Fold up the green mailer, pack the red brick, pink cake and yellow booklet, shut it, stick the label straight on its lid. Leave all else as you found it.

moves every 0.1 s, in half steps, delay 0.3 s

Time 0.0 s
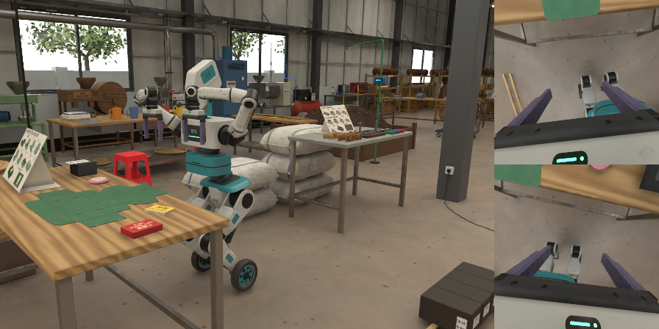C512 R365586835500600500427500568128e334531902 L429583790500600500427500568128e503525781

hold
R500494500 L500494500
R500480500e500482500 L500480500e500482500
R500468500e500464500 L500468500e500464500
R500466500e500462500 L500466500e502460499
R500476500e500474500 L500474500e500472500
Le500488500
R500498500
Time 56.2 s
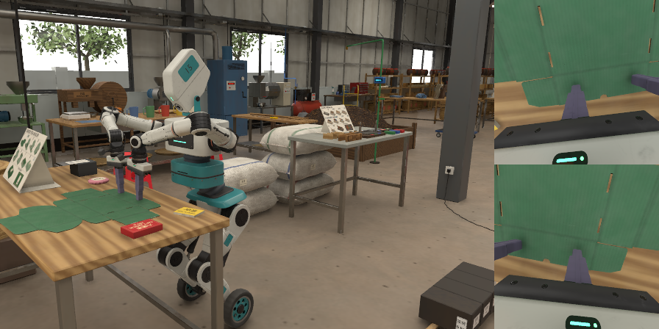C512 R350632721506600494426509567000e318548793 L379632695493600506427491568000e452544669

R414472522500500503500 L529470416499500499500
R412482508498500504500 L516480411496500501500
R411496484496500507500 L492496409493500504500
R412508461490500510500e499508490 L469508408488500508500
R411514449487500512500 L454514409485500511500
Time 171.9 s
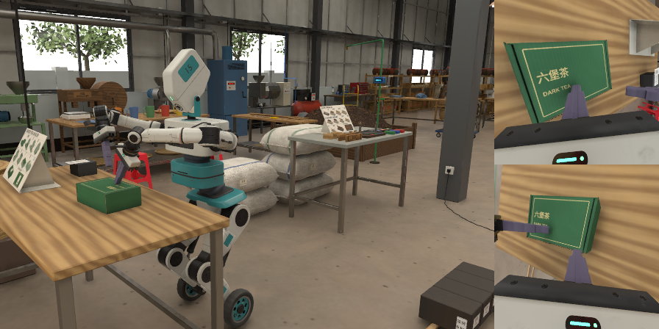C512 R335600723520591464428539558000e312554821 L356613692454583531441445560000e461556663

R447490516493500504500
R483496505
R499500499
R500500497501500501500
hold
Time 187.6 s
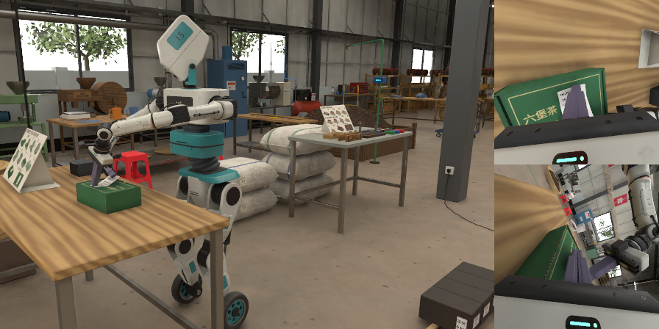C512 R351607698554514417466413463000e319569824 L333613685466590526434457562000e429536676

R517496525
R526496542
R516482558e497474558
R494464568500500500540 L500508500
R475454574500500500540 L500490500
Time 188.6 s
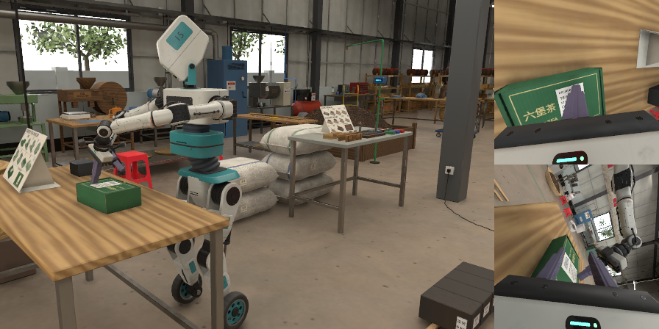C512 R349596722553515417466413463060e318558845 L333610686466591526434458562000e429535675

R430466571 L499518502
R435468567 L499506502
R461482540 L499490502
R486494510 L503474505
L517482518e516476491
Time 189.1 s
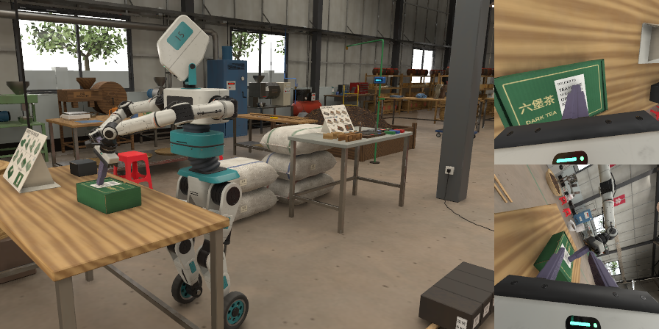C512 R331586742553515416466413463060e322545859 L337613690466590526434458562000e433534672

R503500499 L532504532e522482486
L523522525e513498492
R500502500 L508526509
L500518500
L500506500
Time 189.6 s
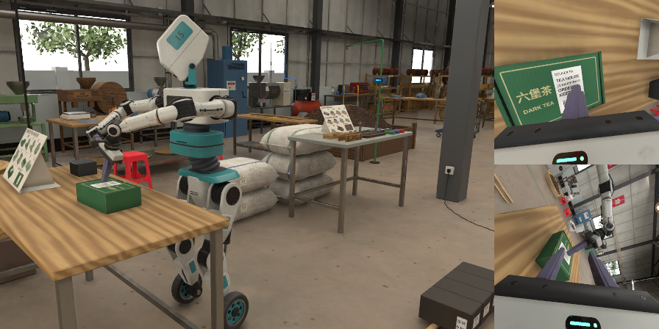C512 R328584745553515417466413463060e323542862 L342611695467591526434458562000e436531670

L500490500
L503474503
L517480518
L531504534
L523522525
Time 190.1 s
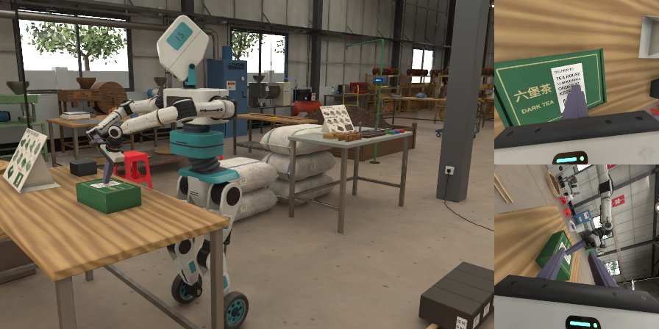C512 R327584745553515417466413463060e323543862 L342612695467591526434458562000e436531670

L508526507
L500518500
hold
hold
hold
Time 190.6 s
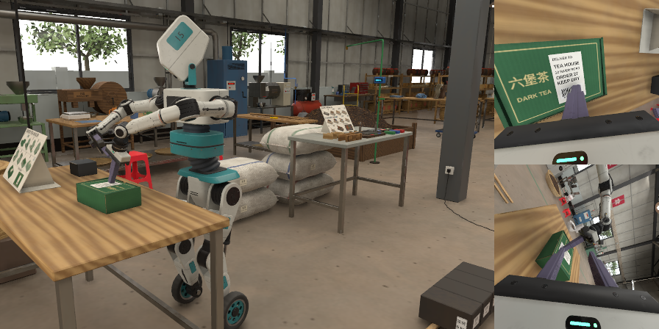C512 R328584745553515417466413463060e323543862 L347613700466591526434458562000e439529669

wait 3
R496500499
hold
hold
R501502498
L498506499
L498492499
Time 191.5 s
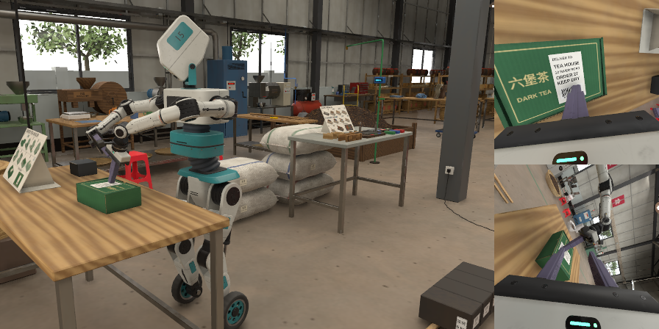C512 R327584745553515417466413463060e323543862 L347613700466590526434458562000e439530669

L500478500
L509482510
L518502516
L513520513
L503526503
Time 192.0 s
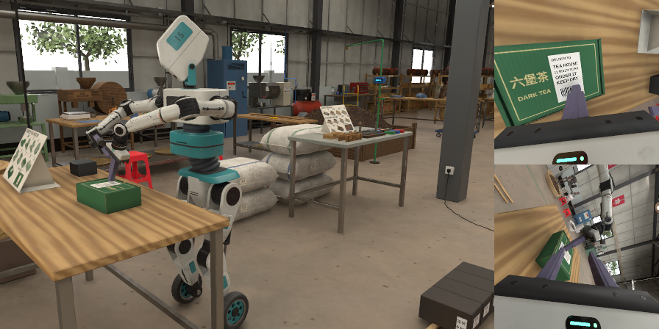C512 R327584745553515417466413463060e323543862 L347611700466591526434458562000e440529668

L499518502e495504503
hold
hold
R498500499 L500510500
hold
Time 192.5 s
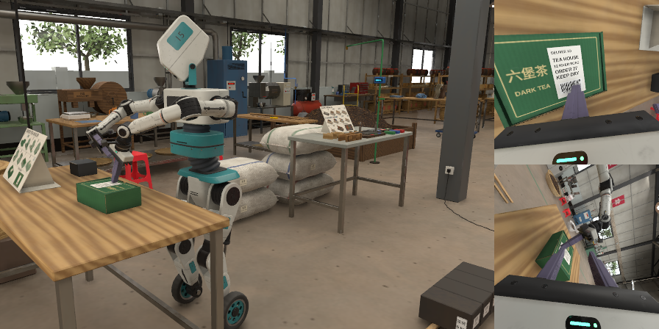C512 R328584745553515417466413463060e323543861 L349614702466590526434457562000e441528668

hold
L505468497
L514430490500500500540
L535424472497498503540
L561444455494496504540
L577460441494496506540e595468475
L580468436496496507540e604474480
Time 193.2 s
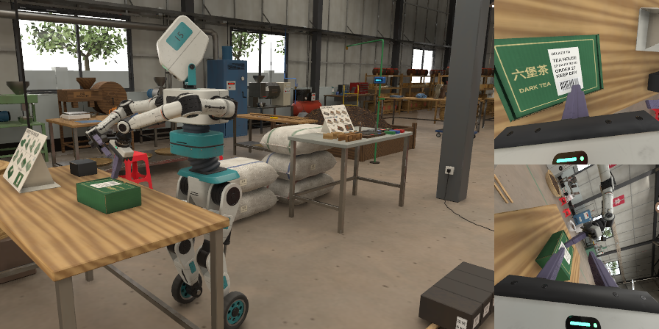C512 R327584745553515417466413463060e323543862 L350606701466591526434458562000e443524667

L582470439496496507530e608488486
L584470439494496506500
L584468438494494504500
L585468436494494504500
L583468435494496506500
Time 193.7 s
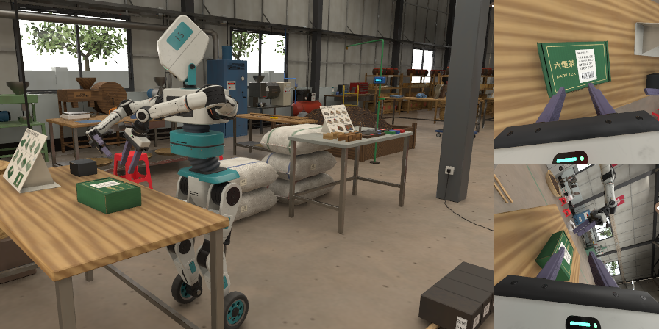C512 R327584745553515417466413463060e323543862 L370594686459589519434457562060e470517661

L577472441494496504500e592510520
L548484463
L516496489498500499500
hold
hold
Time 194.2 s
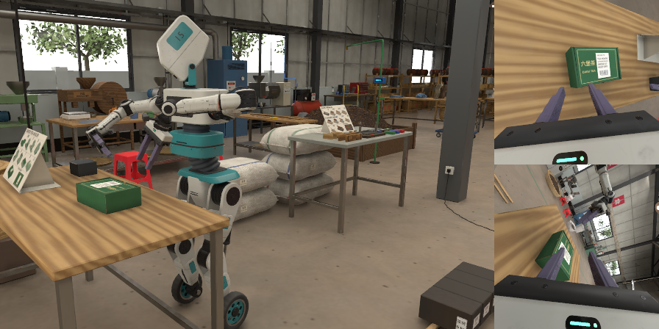C512 R327584745553515417466413463060e323543862 L393586669453587512434456561060e500520664

hold
hold
hold
hold
hold
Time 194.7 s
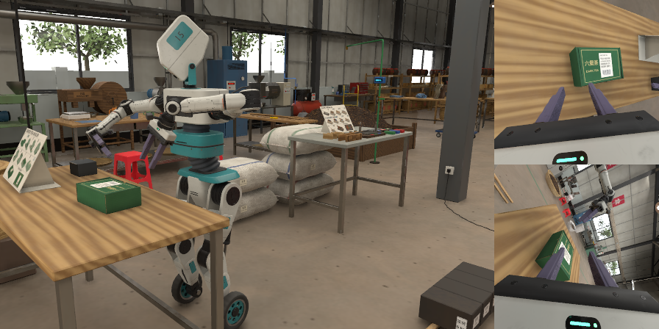C512 R327584745553515417466413463060e323543861 L396585668453588511434457561060e502520665

hold
hold
hold
hold
hold
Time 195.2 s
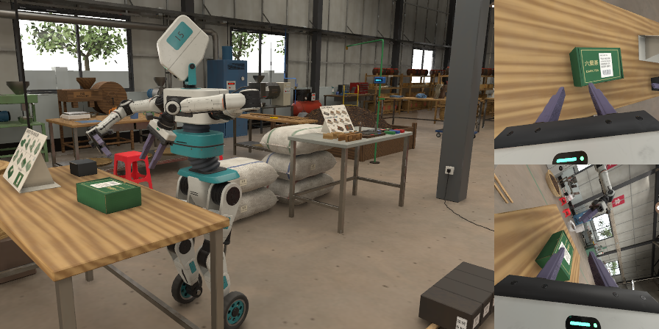C512 R327584745553515417466413463060e323543861 L396585668453588511434457561060e502520665

done
